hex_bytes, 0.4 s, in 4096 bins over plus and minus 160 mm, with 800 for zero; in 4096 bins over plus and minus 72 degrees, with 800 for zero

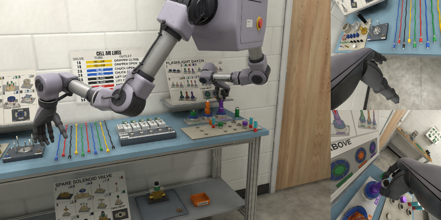R 337 415 1624, 0 100 0, 93 0 36, 11, tips 14 28 124, 22 64 125, 5 45 63, -12 42 56, -28 40 51. L -431 381 964, 32 93 -19, 78 -37 -51, 96, tips 15 12 123, 26 -105 124, 5 -106 125, -16 -106 122, -40 -102 103. Base. Camera 1402, -1 28 96, 100 3 0

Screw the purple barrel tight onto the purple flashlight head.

8048068007FE8027F1E357D776382180D89D82C800800800800800800800800800800800800800800800000800800800800800800800800800800800800800800800800800800
